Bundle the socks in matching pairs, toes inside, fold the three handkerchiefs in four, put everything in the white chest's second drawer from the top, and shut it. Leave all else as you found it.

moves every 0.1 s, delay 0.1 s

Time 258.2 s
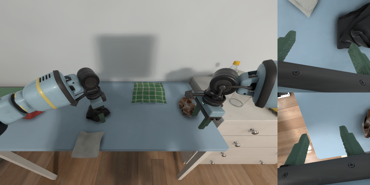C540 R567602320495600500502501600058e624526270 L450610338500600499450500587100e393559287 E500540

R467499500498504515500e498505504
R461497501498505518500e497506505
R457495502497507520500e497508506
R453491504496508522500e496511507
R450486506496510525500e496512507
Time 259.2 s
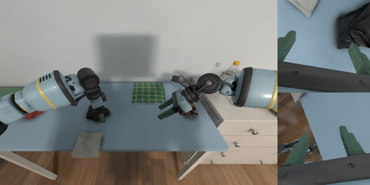C540 R522590326426567503526524594058e620536277 L450610338500600499450500587100e393559287 E500540

R466459529482526530500e492514508
R470459530475528530500e493510507
R477459533470529530500e491509508
R484465535467529530500e491511508
R492470538465529530500
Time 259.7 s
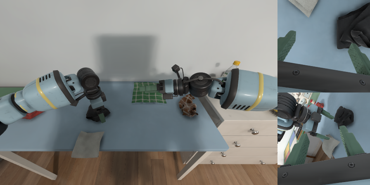C540 R505570342408526529538572558058e616542281 L450610338500600499450500587100e393559287 E500540

R498480538463529530500
R504490537462529529500
R507500533461528528500e489513507
R510510529459527527500e490514506
R512520523459527525500e489513506
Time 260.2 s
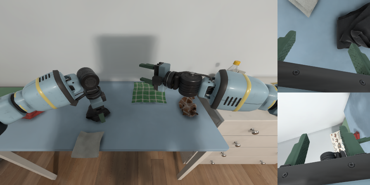C540 R504561362424511564499598482058e610547285 L450609338500600499450500587100e393559287 E500540

R513528516458527523500e489512506
R512533507459526521500
R516534504462526517500
R522528502465528513500e492498505
R526525499468528510500e494493504
